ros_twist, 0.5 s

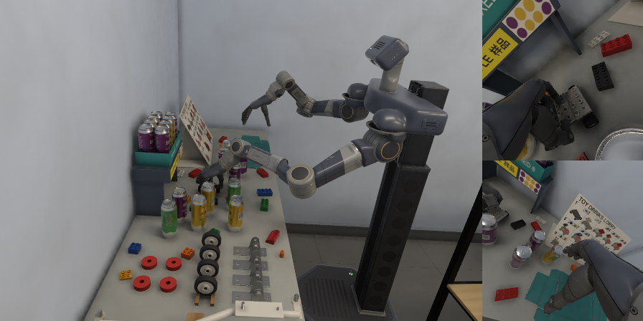R 518 -222 1066, 0 0 -100, 100 0 0, 96, tips 15 -12 123, 21 106 124, 4 106 125, -13 107 122, -28 104 102. L 685 74 858, 3 -3 -100, -100 -2 -3, 20, tips 17 -23 107, 17 -70 108, 6 -45 63, -10 -43 56, -22 -42 51. Base. Camera 498 1310 1568, 5 -91 -42, -99 -8 6

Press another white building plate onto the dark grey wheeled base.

right_twist: {linear: {x: 0.000, y: 0.000, z: 0.000}, angular: {x: 0.00, y: 0.00, z: 0.00}}
right_gripper: {position: 0.096}
right_thumb: {thumb_x: 0.000, thumb_y: 0.000, thumb_z: 0.000}
right_index: {index_x: 0.000, index_y: 0.000, index_z: 0.000}
right_middle: {middle_x: 0.000, middle_y: 0.000, middle_z: 0.000}
right_ring: {ring_x: 0.000, ring_y: 0.000, ring_z: 0.000}
right_little: {little_x: 0.000, little_y: 0.000, little_z: 0.000}
left_twist: {linear: {x: -0.005, y: 0.005, z: -0.019}, angular: {x: 0.02, y: 0.01, z: 0.00}}
left_gripper: {position: 0.005}
left_thumb: {thumb_x: 0.000, thumb_y: 0.000, thumb_z: 0.000}
left_index: {index_x: 0.000, index_y: 0.000, index_z: 0.000}
left_middle: {middle_x: 0.000, middle_y: 0.000, middle_z: 0.000}
left_ring: {ring_x: 0.000, ring_y: 0.000, ring_z: 0.000}
left_little: {little_x: 0.000, little_y: 0.000, little_z: 0.000}
cmd_vel: {linear: {x: 0.000, y: 0.000}, angular: {z: 0.000}}
